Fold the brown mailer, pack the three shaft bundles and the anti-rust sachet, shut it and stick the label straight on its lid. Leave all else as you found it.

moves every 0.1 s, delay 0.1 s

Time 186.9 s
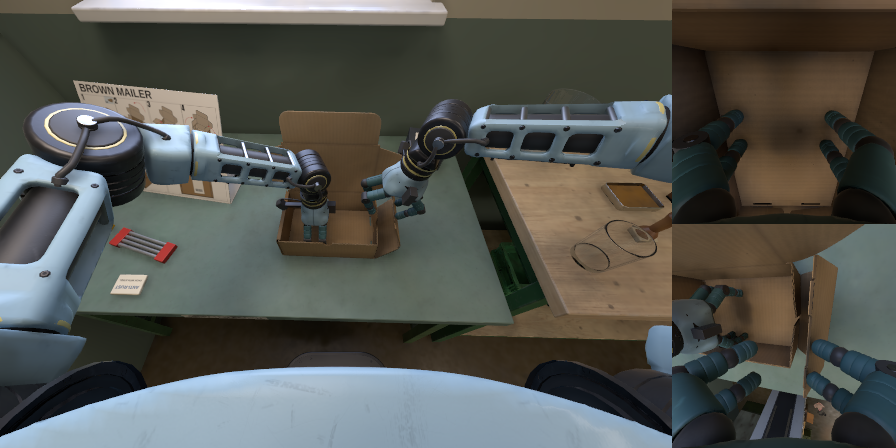C557 R528609332468595505595532497048t519468615i519532616m481531614r481468615e608540283 L486642338500600500505500600084t518550631i519450631m481450631r481550631e427550306 E500557

R550506499501499524500
R545512499500499524500 Li500499501
R539517499500499524500
R533523499500499524500
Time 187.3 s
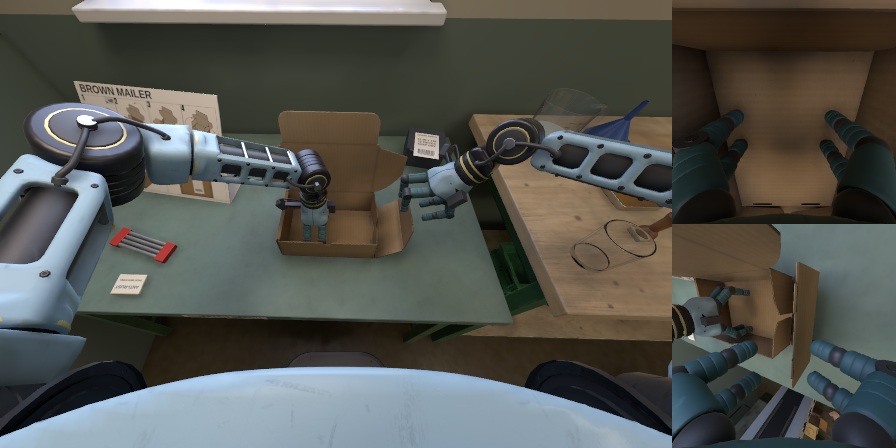C557 R543610332443582505582557498047t519468615i519532616m481532615r481468615e619549268 L486642338500600500505500600084t518550631i519450631m481450631r481550631e427550307 E500557

R527528500501499523500
R512538500501500519500e500516499 Lr500499501
R495546501502500514500
R478532501501500507500
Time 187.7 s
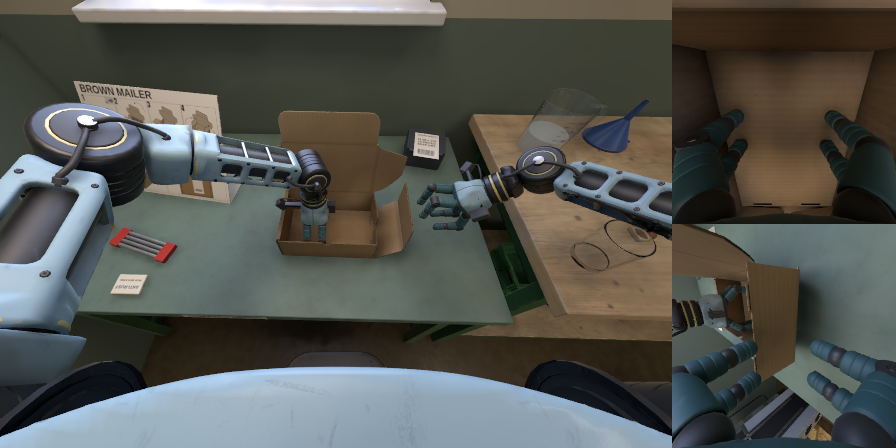C557 R550620331425566504566575499047t519468615i519532616m481532615r481468615e620554266 L485642338500600500505500600084t519550631i519450631m481450631r481550631e427550307 E500557

R468510502501501500500
R461492502500501496500
R457487502500500494500
R454491502
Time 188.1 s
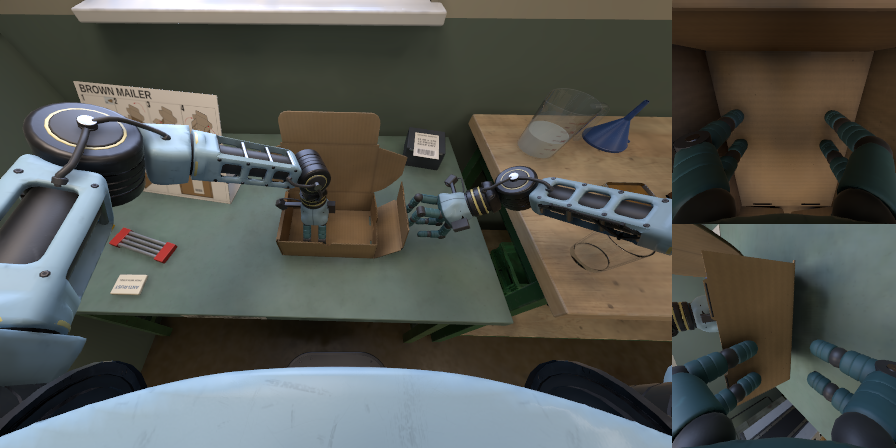C557 R541624332424565505565576499047t519468615i519532616m481532615r481468615e618555271 L486642338500600500505500600084t519550631i519450631m481450631r481550631e427550307 E500557

R453495502
R455501502e484496525 Lt500499500
R460506502500501499500
R468509501500501495500r500499501 Lm500502500
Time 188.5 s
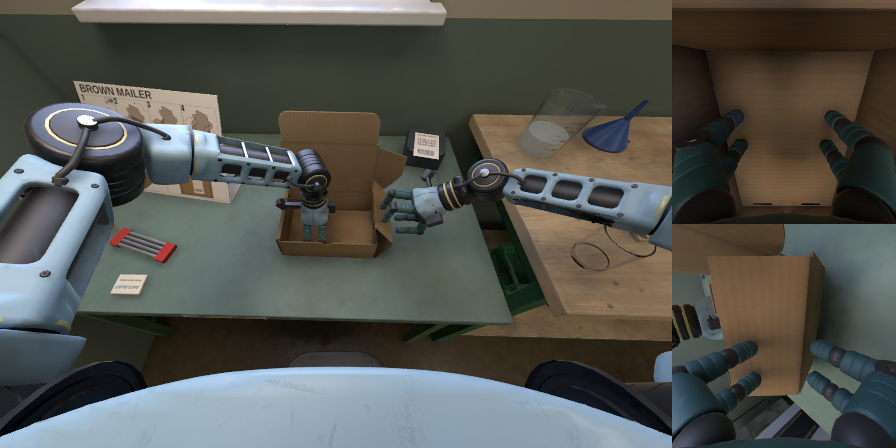C557 R526623332426567505567574500047t519468615i519532616m481532615r481469615e612554279 L486643338500600500505500600084t519550631i519450631m481450631r481550631e427550307 E500557

R476510501500501489500 Lt500499501i500499500
R483509500500500483500
R488509500499501479500
R492509500499501476500e470471526
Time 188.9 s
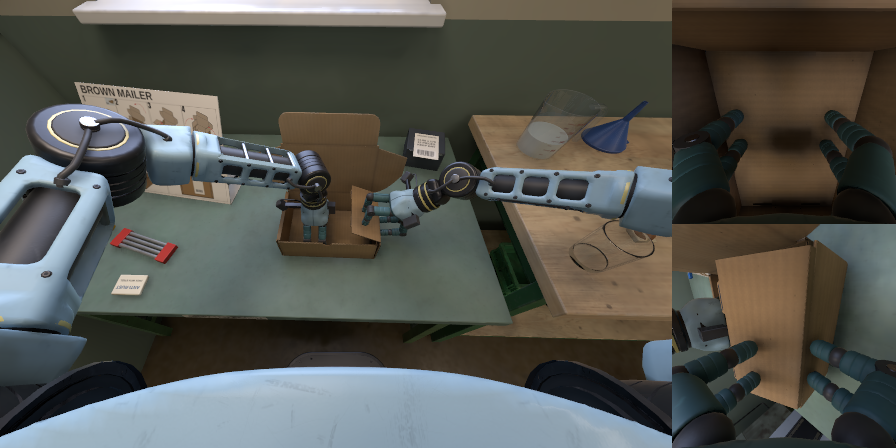C557 R519626332434575505575566499047t519468615i519532616m481532615r481467616e605548288 L486643338500600501505500600084t519550631i519450631m481450631r481550631e427550307 E500557

R495509501499501475500e469478524
R497507502500501481500e478487516 Lr500500501
Re487493509
hold
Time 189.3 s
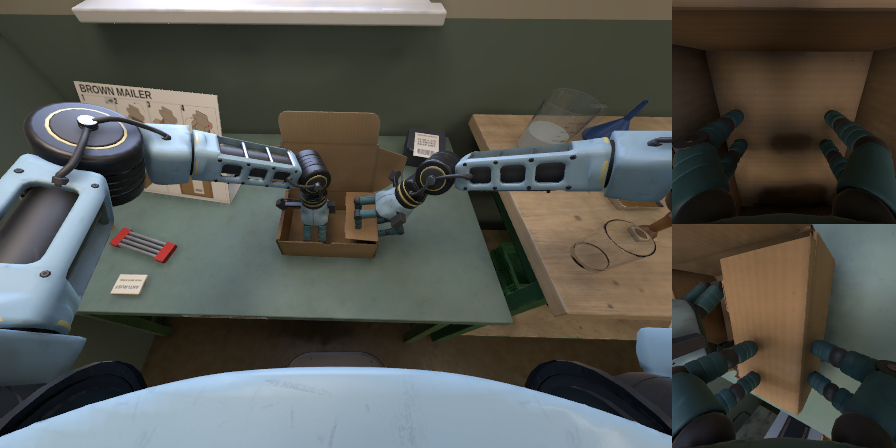C557 R518628332454589505589546497047t519468615i519532615m481532615r481468616e598542293 L486642338500600501505499600084t519550631i519450631m481450631r481550631e427550307 E500557

R499501501500500498500r500501500 Lt500499500
Li500498501
Lr500499500
Rr500501499 Lr500500499
